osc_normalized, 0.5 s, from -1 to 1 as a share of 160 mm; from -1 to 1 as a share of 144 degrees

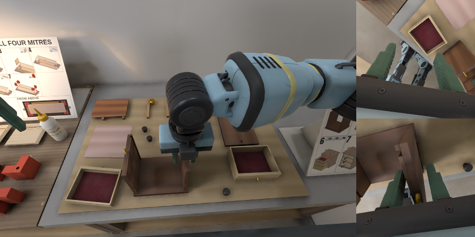R 380 -31 123, 0 0 -100, 1 -100 0, 34. L 365 306 286, 0 0 -100, 52 -85 0, 60. Base. Head -3 50. Camera 186 -4 519, 64 -3 -77, -5 -100 0

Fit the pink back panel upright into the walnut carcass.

[0.000, 0.001, 0.245, 0.000, 0.000, 0.000, 0.38, 0.000, 0.000, 0.000, 0.000, 0.000, 0.000, -0.09, 0.000, 0.000, 0.000, 0.000, 0.000]
